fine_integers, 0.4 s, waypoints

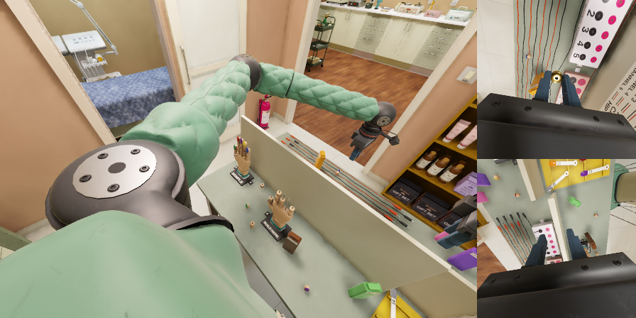R 614 -93 1223, 0 0 -100, -100 0 0, 38. L 857 222 1088, 0 0 -100, -100 0 0, 21. Base. Head 53 46. Camera 116 65 1675, 41 55 -72, 80 -60 -1
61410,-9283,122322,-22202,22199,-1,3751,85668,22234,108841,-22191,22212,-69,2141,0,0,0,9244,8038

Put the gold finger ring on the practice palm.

61402,-9231,122320,-22214,22195,-16,3751,73488,23406,117195,-22231,22246,25,0,-5,10,4,9227,8024
